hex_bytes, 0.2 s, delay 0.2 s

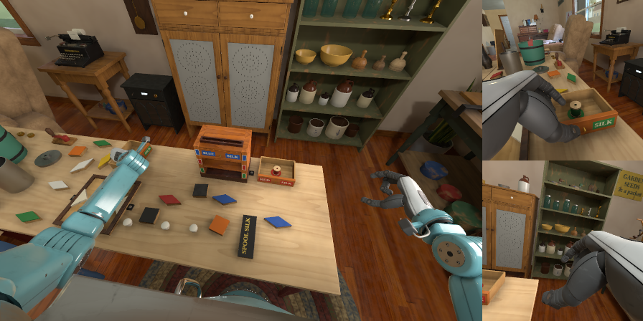R 368 450 278, -35 74 57, 48 -38 79, 41, tips 15 8 124, 15 85 125, 6 43 74. L -448 570 510, -6 77 63, 98 17 -10, 28, tips 15 -17 125, 15 -76 126, 7 -44 74. Base. Camera 651, 0 76 64, 100 0 0

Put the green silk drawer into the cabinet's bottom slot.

8008008008008008009178008008008008008008008008007FF8078E97F880F7F6D888017DB800801830800800800800800800800
